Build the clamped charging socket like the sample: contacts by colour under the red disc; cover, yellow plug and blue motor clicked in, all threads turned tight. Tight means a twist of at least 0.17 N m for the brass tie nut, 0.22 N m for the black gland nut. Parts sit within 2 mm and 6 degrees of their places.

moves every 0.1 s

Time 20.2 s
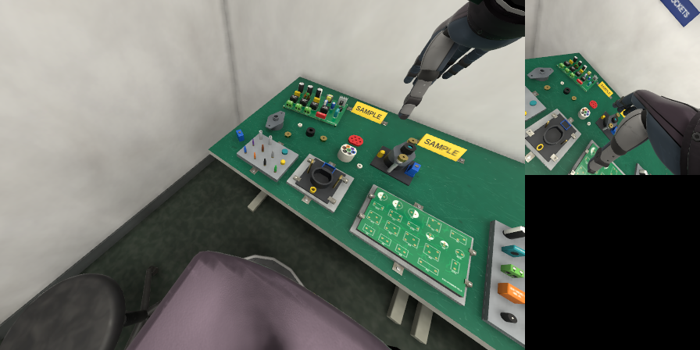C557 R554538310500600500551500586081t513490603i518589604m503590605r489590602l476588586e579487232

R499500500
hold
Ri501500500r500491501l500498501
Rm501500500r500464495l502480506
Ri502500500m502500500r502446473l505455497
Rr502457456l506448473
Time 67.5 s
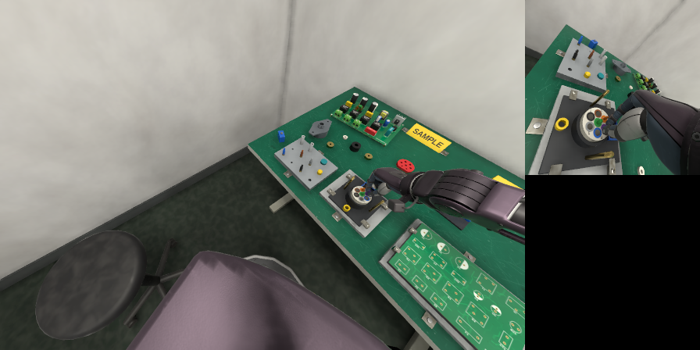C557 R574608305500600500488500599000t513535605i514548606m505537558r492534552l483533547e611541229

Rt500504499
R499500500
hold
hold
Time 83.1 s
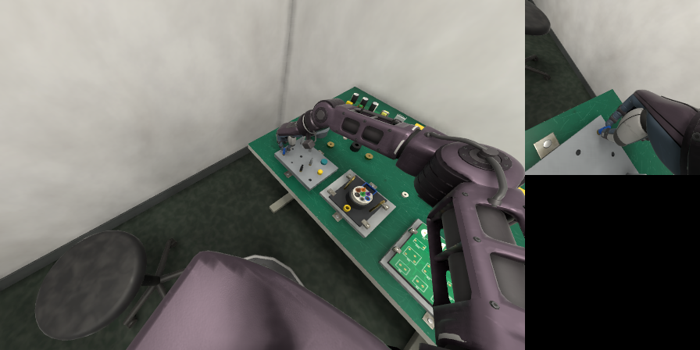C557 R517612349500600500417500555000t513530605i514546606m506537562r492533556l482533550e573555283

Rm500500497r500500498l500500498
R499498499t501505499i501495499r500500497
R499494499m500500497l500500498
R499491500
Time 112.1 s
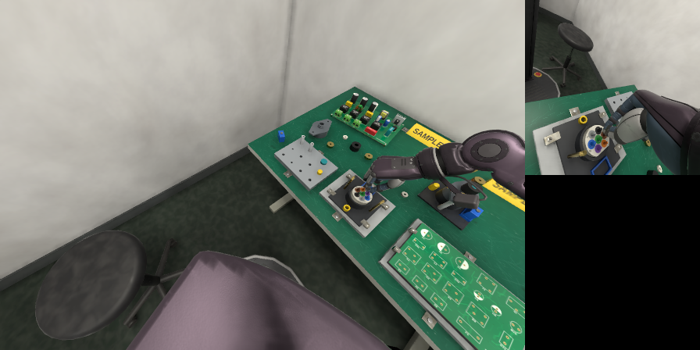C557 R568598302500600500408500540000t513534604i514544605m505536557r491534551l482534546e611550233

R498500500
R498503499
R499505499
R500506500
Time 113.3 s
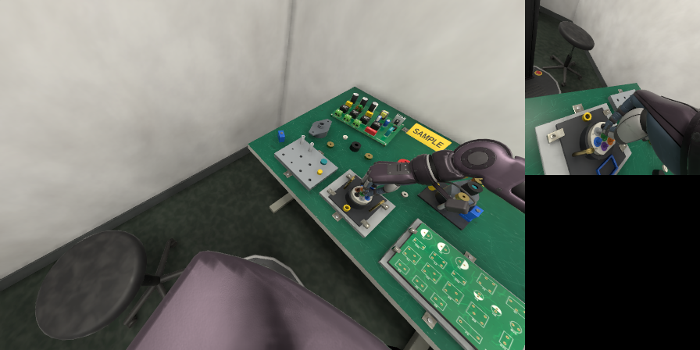C557 R568603302500600500408500540000t513534604i514544605m505536557r491534551l482534546e611553233

R499505500
R499505500
R499505500
R499505500
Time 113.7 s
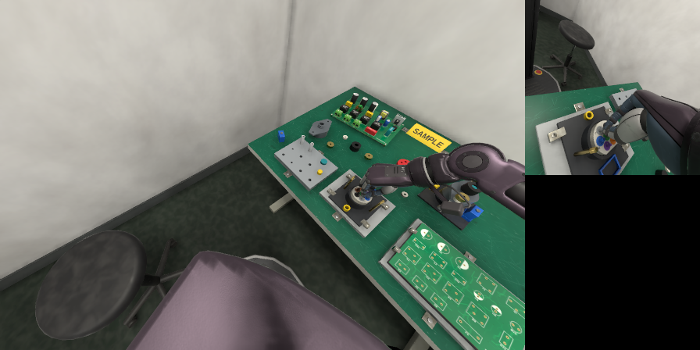C557 R568605302500600500408500540000t513534604i514544605m505536557r491534551l482534546e611554233

R499505500
R499504499
hold
Rt500503500
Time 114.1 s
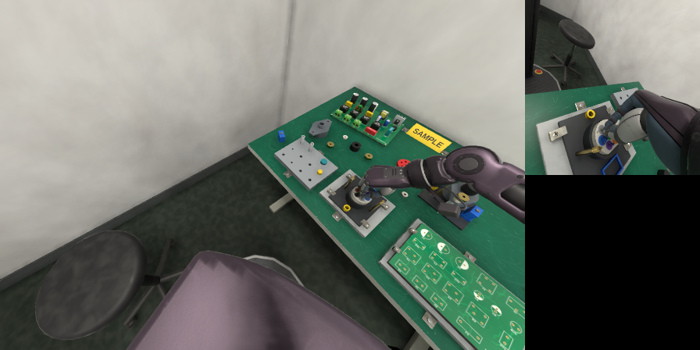C557 R568607301500600500408500540000t513534604i514544605m505536557r491534551l482534546e611554233

R499501500
hold
Rt500502499i500497499
Rt500499500i500501500m500500502r500500501l500500501
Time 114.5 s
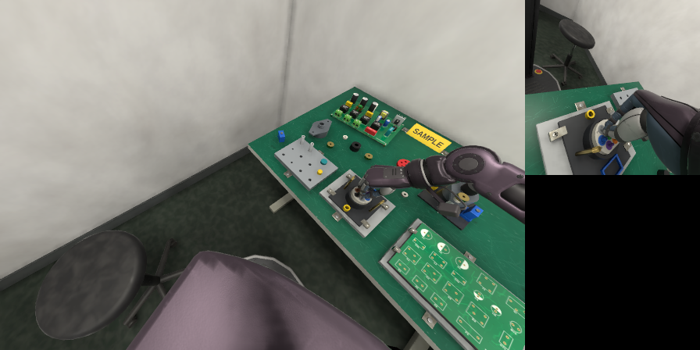C557 R568607302500600500408500540000t513534604i514544605m505536557r491534551l482534546e611554233

Rt500494500i499507500m500500504r500499503l501499502
Rt500491500i499510500m500500505
Rt500491500i499510500r500499503l501499502
Ri499505500r500500502
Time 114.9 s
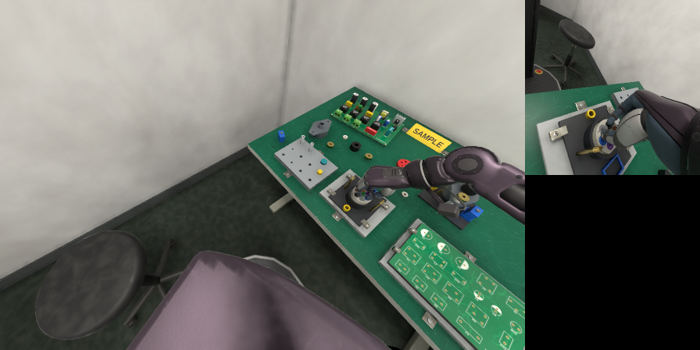C557 R568607301500600500408500540005t513527604i513552605m505536563r491533554l482533549e611555233

Rl500500501
Rl500500501
R499496500
R499486500t500501500
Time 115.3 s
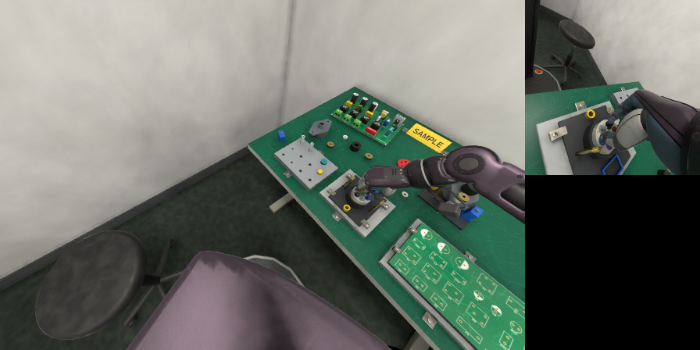C557 R568606301500600500408500540008t513525604i513553605m505536563r491534555l482533550e611554233

R499478500
R499475500e501486499
R499479500
R498488500
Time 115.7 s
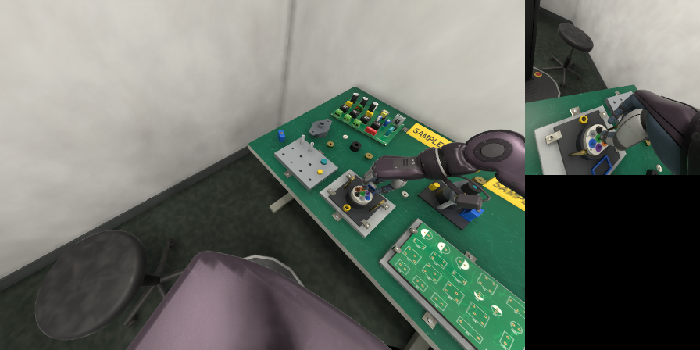C557 R569597301500600500408500540006t513526604i513553605m505536563r491534555l482533550e611550232

R498496500
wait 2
Rt500499501i500501501
Rt499493501i500508502m500500506
Rt499481502i502520502m499506523
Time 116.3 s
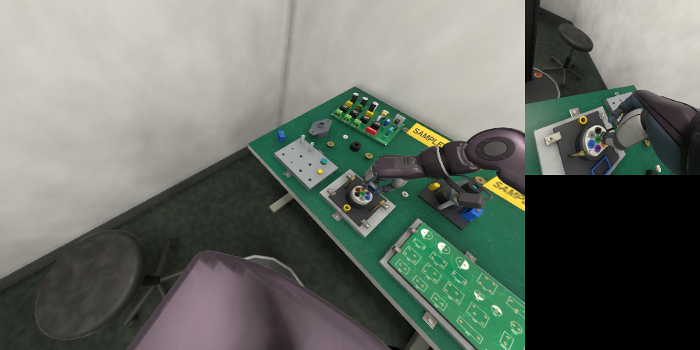C557 R568597301500600500408500540012t512522605i513558607m505536566r491534555l482533550e611549232

Rt500471500i504529500m498528538
Rt500471497i504526497m499548534
Rt501481497i505517497m501542519
Ri504507498m502526504
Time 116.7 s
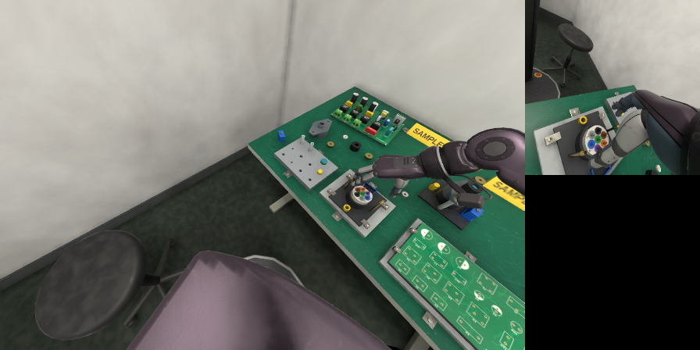C557 R568597301500600500408500540080t513491604i518587605m504581606r491534555l482533550e611549232

Rm501513500
hold
hold
R495500508500502500500t500507501i500496501m500495500
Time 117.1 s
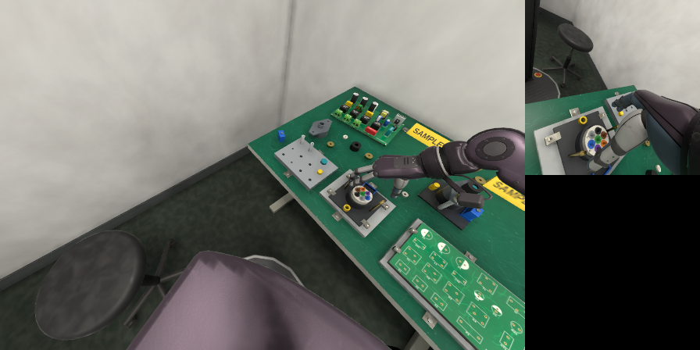C557 R568597302500600500408500540081t513490603i520589604m505590605r491534555l482533550e611549232

R489500519500505500500t500511501i500489501m500488500
R483500531500508500500t500515501i500487501
R479499539500511500500t499512500i500489500m500489500
R476499545500513500500t499511500i500490500m500488500
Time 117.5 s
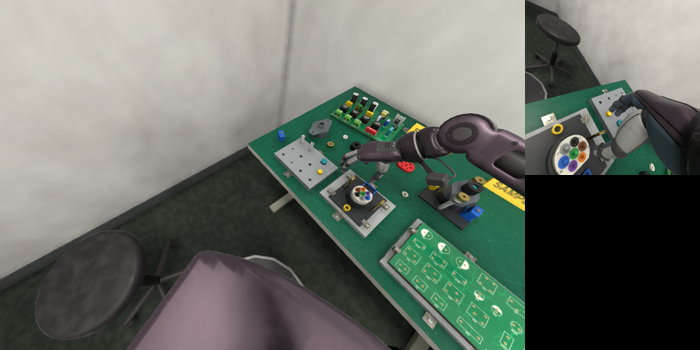C557 R561597315500600499414500551056t513506605i520574606m505576606r491534555l482533550e608549242

R473499548501514500500t500513500i500490500m500488500e481495541
R473500549501513500500t500513500i500490500m500488500e478493540
R473500549501513500500t500510500i500489500m500489500e474492541
R474500549501514499500t500505499i500496499m500496499e471496540
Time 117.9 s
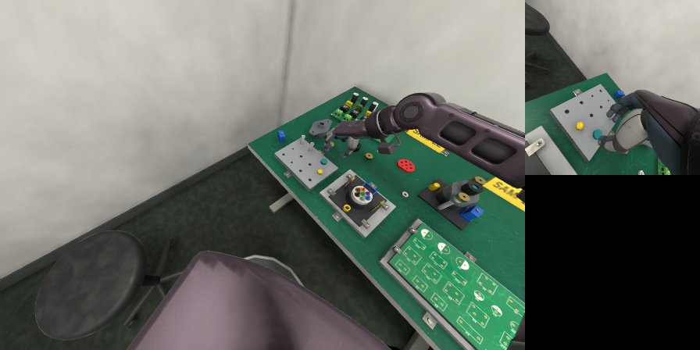C557 R551597335499600499425500566029t512519605i520561606m505561606r491534555l482533550e599547259

R473501548501514499500t502523493i499487497m500488496r500501498l500500498e468496538
R475511544501514500500t501509498i499494499m500495499r500500499l501500500
R480521537501513500500t503523491i499486497m500487496r500500498l500500499
R488528523501510500500t499488503i501504501m500504502r500500501l500500501
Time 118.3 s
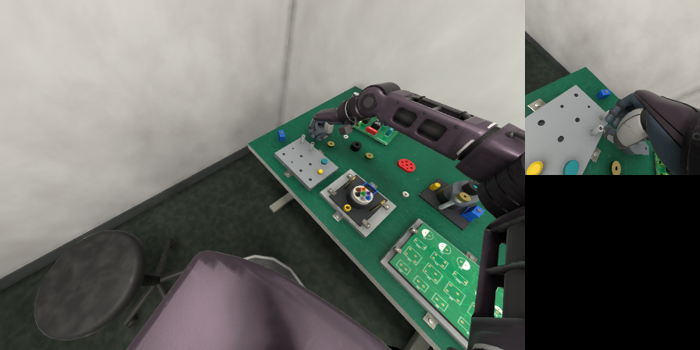C557 R542602351499600500438500579000t514538599i519550603m505550602r492534554l482533549e586548273

R494529510
R498524502501502499500
R500517500i500503501
R499509499
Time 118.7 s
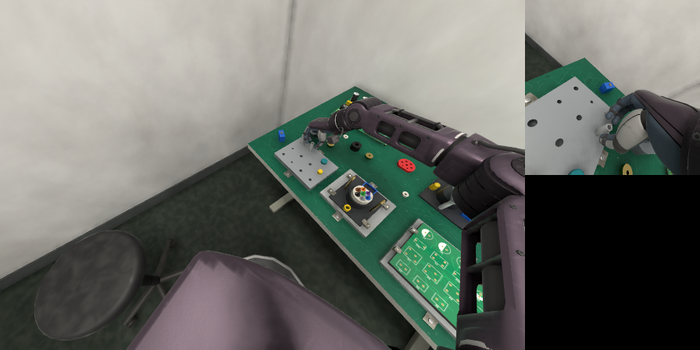C557 R542611353500600500441500580024t513521604i520558605m505558605r491534555l482533550e583553276

hold
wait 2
Rt500505500i500495500m500495500
hold
Ri500494500m500495500
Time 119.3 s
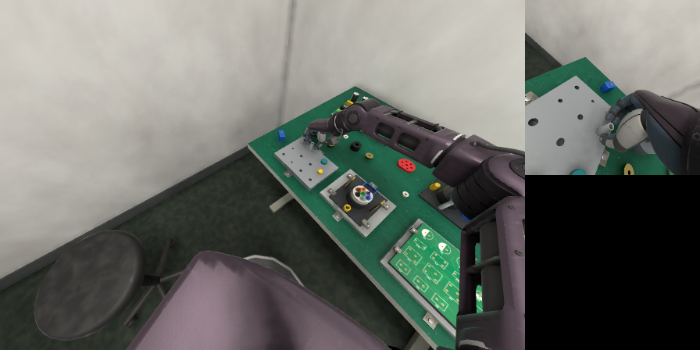C557 R542611353500600500441500580018t513524604i520554606m505555605r491534555l482533550e583553276

Rt500504500i500494500m500495500
Rt500503500i500494500m500495500
Rt500503500i500494500m500495500
Rt500504500i500494500m500495500
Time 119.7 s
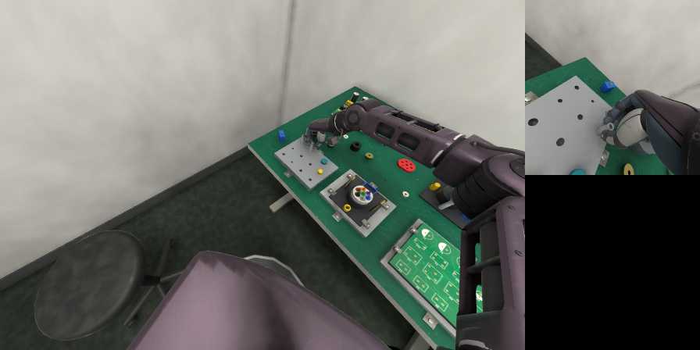C557 R542611353500600500441500580008t513528604i520548606m505549605r491534555l482533550e583553276

Rt500504500i500494500m500495500
Rt500501499i500498499m500499499
Rt500506498i499497498m500498498r500500499l500500499
R499498500t501508497i499497498m500497498r500500497l501500498
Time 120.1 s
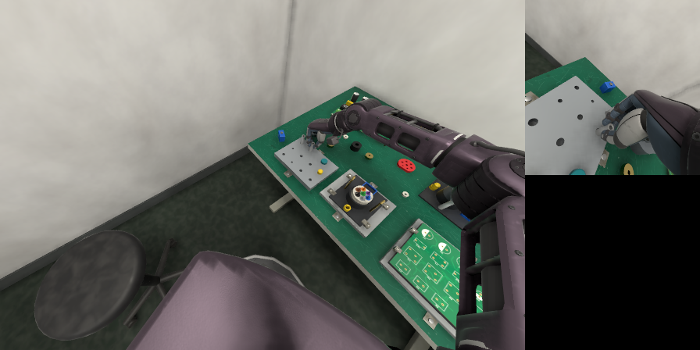C557 R542611353500600500441500580006t513528604i520545605m505547605r491534555l482533550e583553276

R499490500t501509498
R499480500t501507498m500496498l501500498
R499467499i499497499r500500498l500500498e503480499
R500457498m500495498r500500498e503474498
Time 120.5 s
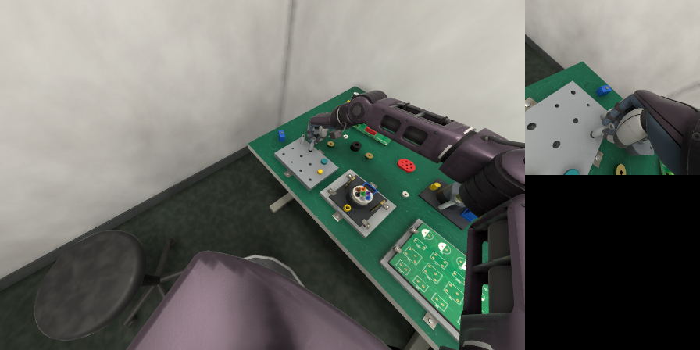C557 R542604353500600500441500580004t513530604i520544605m505547605r492534552l482533547e584550275

R504454491t500506498r500500498l500500498e509473492
R510457482e516475484
R518470469r500501498l500501498e526481473
R524484460e532488464
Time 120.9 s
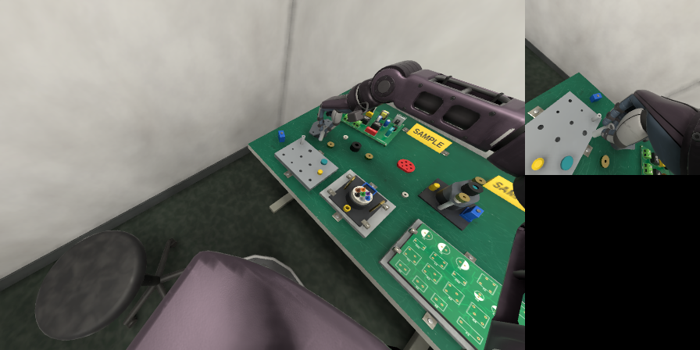C557 R546588346500600501441500580004t513529604i520544605m505547605r492534550l482533545e591540269

R527495454e533494459
R527499454e530499458
R527501453e528499454
R527500454
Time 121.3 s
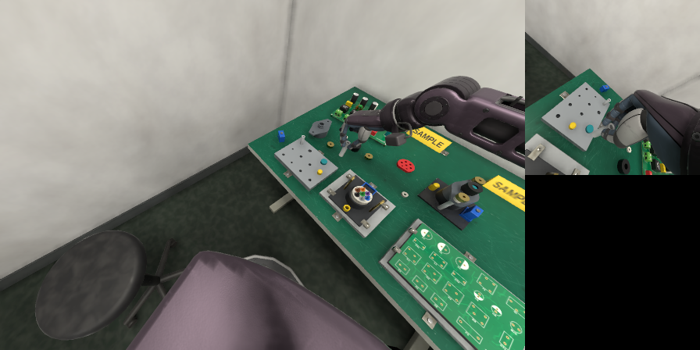C557 R557587328500600501441499580004t513529604i520544605m505547605r492535549l482534544e603538251

R527500453
R527501453
R526501455
R525501457
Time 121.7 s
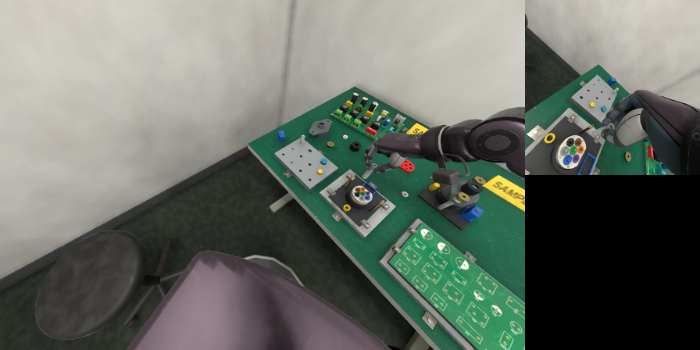C557 R568587309500600501441499581004t513529604i520544605m505547605r492535549l482534544e611540231

R521501464
R516503472
R510505482e501502480
R506506489
